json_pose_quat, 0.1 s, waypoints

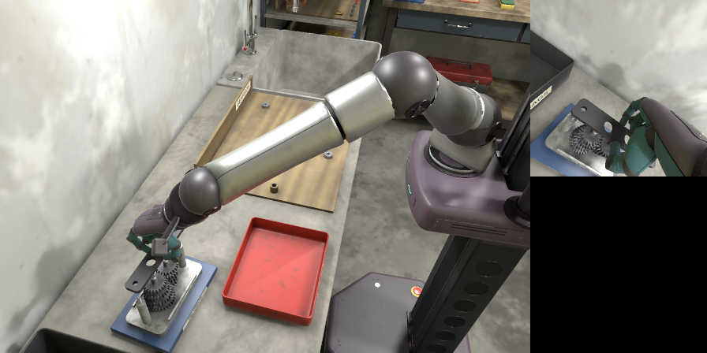R 657 358 1013, 0 0 -100, 99 -15 0, 18, tips 18 24 107, 17 68 108, 7 45 63, -10 42 56, -22 42 51. Base. Camera 357 810 1697, 13 -72 -68, -98 -20 1
{"arm": {"position": [0.657, 0.358, 1.013], "rotation": [0.002, -0.759, -0.651, 0.001], "gripper": 0.018, "thumb": [0.018, 0.024, 0.107], "index": [0.017, 0.068, 0.108], "middle": [0.007, 0.045, 0.063], "ring": [-0.010, 0.042, 0.056], "little": [-0.022, 0.042, 0.051]}, "base": [0.000, 0.000, 0.000]}

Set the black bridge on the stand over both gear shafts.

{"arm": {"position": [0.657, 0.363, 1.001], "rotation": [0.002, -0.759, -0.651, -0.001], "gripper": 0.003, "thumb": [0.017, 0.030, 0.104], "index": [0.019, 0.060, 0.104], "middle": [0.006, 0.044, 0.063], "little": [-0.021, 0.040, 0.052]}}
